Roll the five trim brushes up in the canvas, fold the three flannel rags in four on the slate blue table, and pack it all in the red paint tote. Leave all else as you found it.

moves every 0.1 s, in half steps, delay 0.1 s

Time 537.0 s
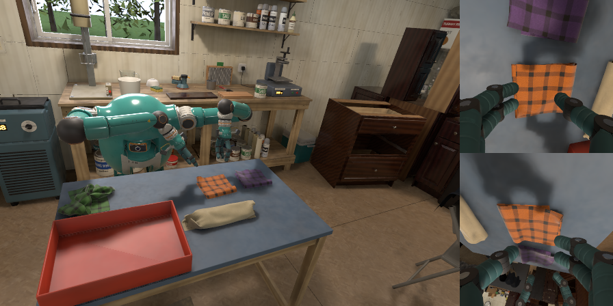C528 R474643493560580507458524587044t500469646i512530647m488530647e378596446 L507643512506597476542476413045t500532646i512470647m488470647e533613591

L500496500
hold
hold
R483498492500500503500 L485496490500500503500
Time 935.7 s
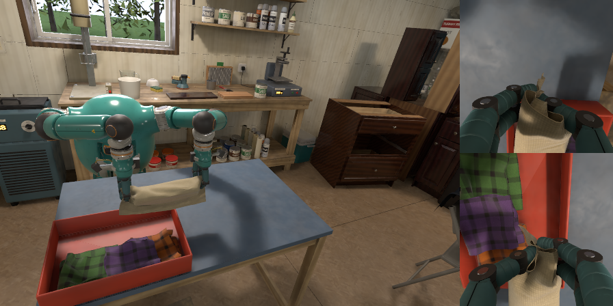C528 R433634410501600497457503590000t500494642i512509645m488509645e366592440 L490631435502600497543497410000t500505642i512493645m488492645e495596507

hold
L500500500
R494498495 L492500497
R485498490 L485498490
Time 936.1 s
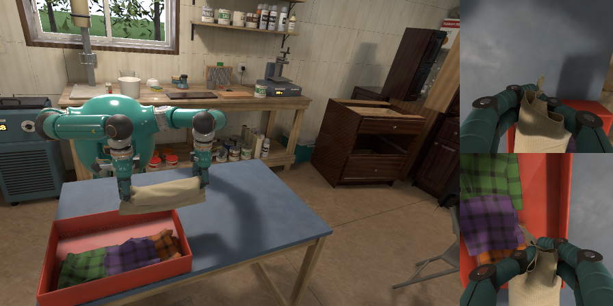C528 R433634410501600497457503590000t500494642i512509645m488509645e366592440 L489631435502600497543497410000t500505642i512493645m488492645e494596507

R476498486 L477498484
R469498481 L471498482
R469498478 L469498481
R469498478 L469498481
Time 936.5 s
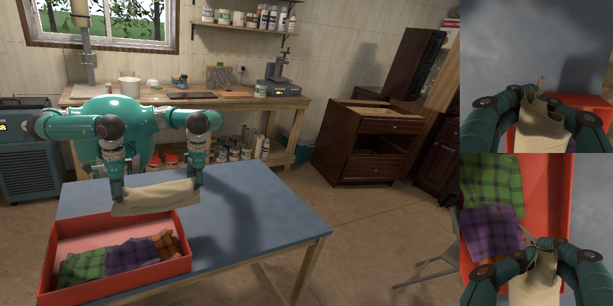C528 R427633406501600497457503590000t500494642i512509645m488509645e361593438 L484631432502600497543497410000t500505642i512493645m488492645e492596504

R469500481 L469500481
R469500481 L469500481
R471498479 L469500481
R471498479 L471498479
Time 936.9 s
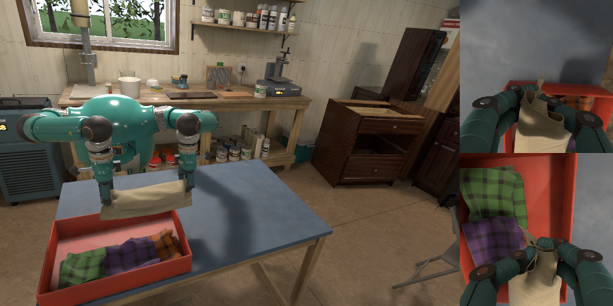C528 R421633402501600497457503590000t500494642i512509645m488509645e356593435 L478631428502600497543497410000t500505642i512493645m488492645e488596499

R471498479 L471498479
R471500479500498500500 L471500479
R471500479 L472500480
R472500480e475494496 L472500480
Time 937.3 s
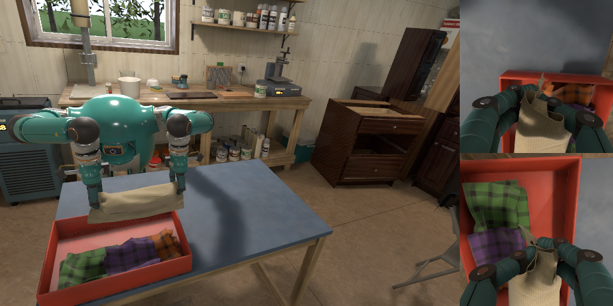C528 R415633397501600497457503590000t500494642i512509645m488509645e351593433 L471631423502600497543497410000t500505642i512493645m488492645e483596494

R472498480 L472500480499498502500
R471500479 L469502481
R467506477 L468506480500500500500
R467510477502500501500 L467510477
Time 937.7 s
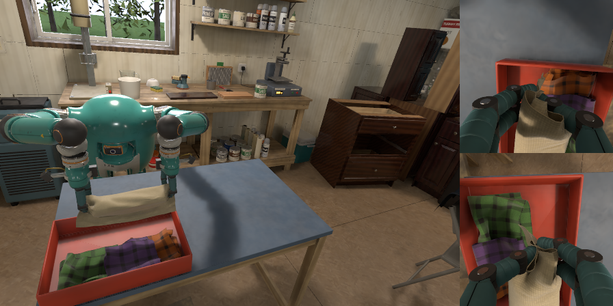C528 R407634392501600497456503590000t500494642i512509645m488509645e345593431 L464631418501600497543497410000t500505642i512493645m488492645e476596489

R471514479 L469514478502500501500
R476518481502500501500 L476518481
R486522486 L487524487502500501500
R495524491503500500500 L495526493
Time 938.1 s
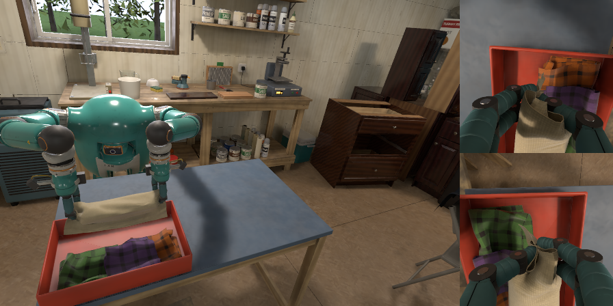C528 R403637388500600498457502590000t500494642i512509645m488509645e342595430 L459634414501600498543498410000t500505642i512493645m488492645e472597486

R499530494 L498530496502500501500
R501534496502500501500 L501534496502500501500
R500532497 L501532496502500501500
R501524498 L501524498
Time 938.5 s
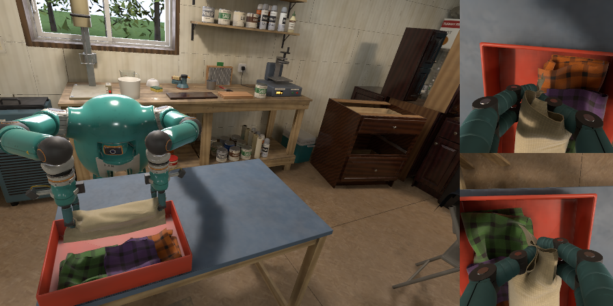C528 R402644387500600500456500590000t500494642i512509645m488509645e342599429 L459641413500600499543499410000t500505642i512493645m488492645e471600484

R500512500 L500512500
R500502500
hold
hold
hold
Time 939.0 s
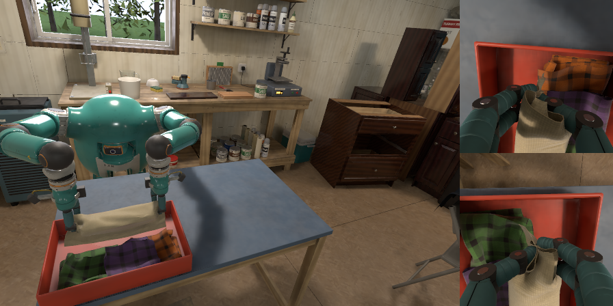C528 R402646387500600499456500590000t500494642i512509645m488509645e342600428 L459644413500600499543500410000t500505642i512493645m488492645e472602484

R500502500502500501500 L500502500502500501500
R499506502 L500506503
R499512502503500500500 L500512503503500500500
R498514503503500500500 L498516503503500500500
R498516503 L498516503
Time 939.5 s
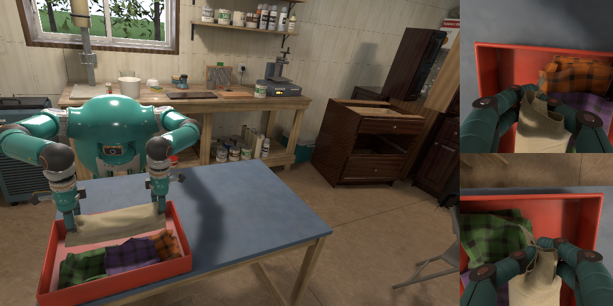C528 R402647387500600501456499590000t500494642i512509645m488509645e342601428 L459645413499600501543501410000t500505642i512493645m488492645e472603484

R499516504503500502500 L499516504503500502500
R499514504 L499516504
R498514506503500502500 L496516505503500502500
R496514505 L497514508
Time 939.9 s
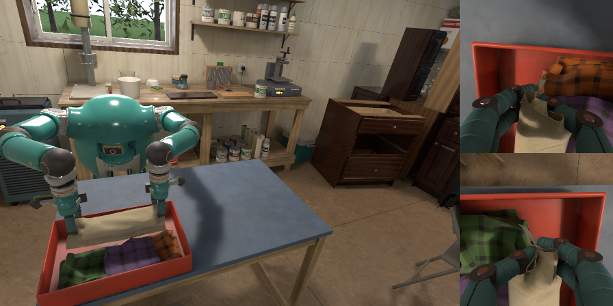C528 R402651388498600503456497590000t500494642i512509645m488509645e342603427 L458649414498600503543504410000t500505642i512493645m488492645e472605484

R496516505504500501500 L497514508504500501500
R495516506e495502496 L498514506
R497514508504500501500 L497516508503500502500
R497512508 L495514509503500502500
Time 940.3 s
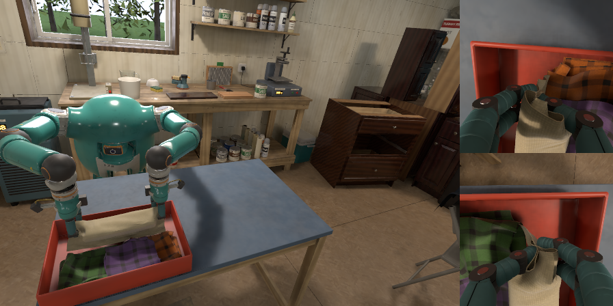C528 R401654389497600505456494590000t500494642i512509645m488509645e341604427 L458652415498600505543506410000t500505642i512493645m488492645e473606484

R497514510503500502500 L497514510
R495512509 L497512508502500501500
R495514509503500502500 L497514508503500502500
R495514509504500501500 L495514509504500501500
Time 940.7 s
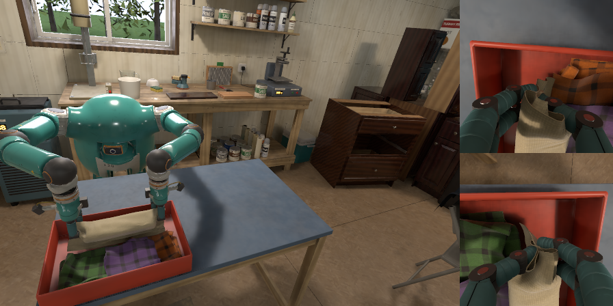C528 R400658391496600507457492590000t500494642i512509645m488509645e340606427 L457656417496600507543508410000t500505642i512493645m488492645e474609485

R495512509 L494512511504500501500
R494512511502500501500 L496510512
R496510512503500502500 L496510512502500501500
R495508509 L495508509502500501500
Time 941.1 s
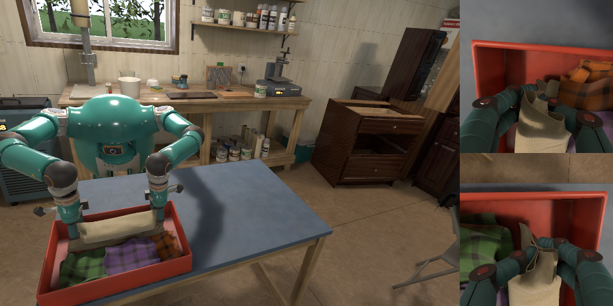C528 R399660393495599509456489589000t500494642i512509645m488509645e338607426 L456658419495599510543511410000t500505642i512493645m488492645e475610485

R498506506 L498506506502500501500
R498504503 L499504504
hold
hold
